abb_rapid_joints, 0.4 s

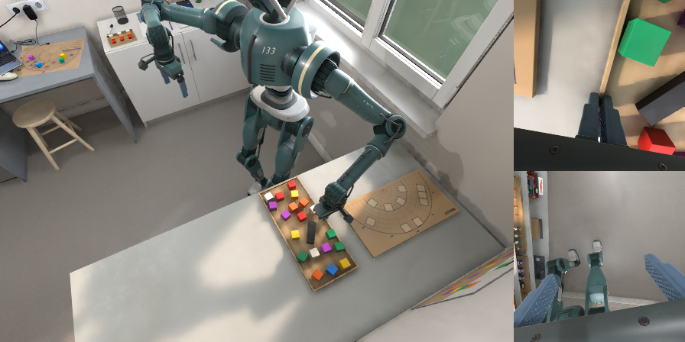R joints 103 62 -87 127 -76 98 -114, 346 -228 356, 0 0 -100, 0 -100 0, 110. L joints -40 54 16 105 56 -72 74, 232 481 19, 0 -1 -100, 94 -34 0, 4. Torso joints 484. Base. Camera 724 619 1050, -38 -40 -83, -70 72 -3
T_ROB_R: MoveAbsJ [103.0,61.7,-86.9,126.8,-76.2,97.8,-113.8], vmax, fine, tool0;
T_ROB_R: g_MoveTo 110.0;
T_ROB_L: MoveAbsJ [-39.9,54.5,15.9,105.2,55.6,-71.9,73.6], vmax, fine, tool0;
T_ROB_L: g_MoveTo 4.5;
Set_torso [484.2];
Set_base [0.0,0.0,0.0];

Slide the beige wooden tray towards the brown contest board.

T_ROB_R: MoveAbsJ [102.8,61.8,-87.0,126.3,-76.4,97.7,-114.4], vmax, fine, tool0;
T_ROB_L: MoveAbsJ [-39.4,54.6,15.5,105.0,55.8,-72.2,73.7], vmax, fine, tool0;
T_ROB_L: g_MoveTo 0.1;
Set_base [-39.1,13.9,-0.1];
